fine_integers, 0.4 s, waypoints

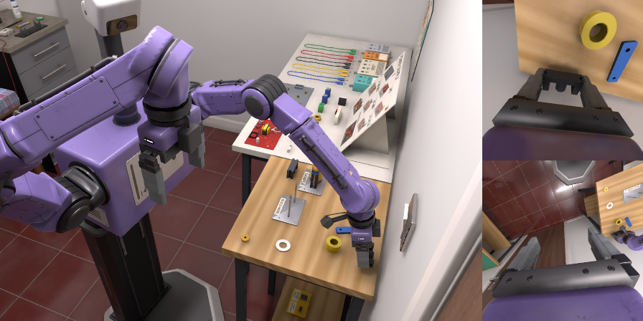R 378 -194 491, 0 0 -100, 0 100 0, 94. L 659 190 47, 22 6 -97, -30 96 0, 70. Base. Camera 728 -564 941, -40 66 -64, 85 52 0
37786,-19420,49073,11,-31416,-16,9400,65887,19045,4710,-4354,28813,443,6972,0,0,0

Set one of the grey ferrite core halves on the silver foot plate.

37758,-19399,49043,11,-31426,-13,9400,61400,25498,6799,4382,28875,-571,5951,9,0,1
